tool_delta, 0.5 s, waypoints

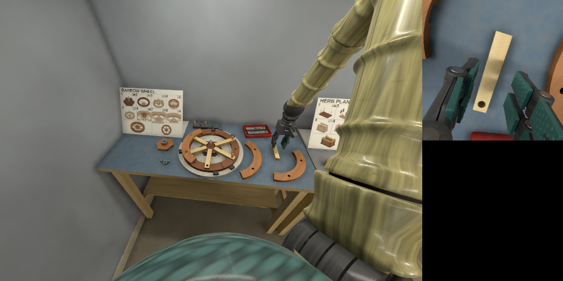R 383 585 605, 0 100 0, -99 0 12, 42. Base. Head -24 43. Camera 645, 0 68 73, 100 0 0

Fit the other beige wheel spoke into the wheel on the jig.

R499499554 B500500500
